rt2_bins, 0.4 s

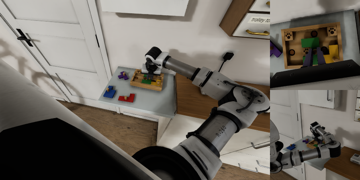R 741 239 59, 34 15 -93, 40 -92 0, 14. Camera 237 42 521, 56 36 -75, 53 -85 0

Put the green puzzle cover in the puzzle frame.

0 128 128 125 128 128 128 198
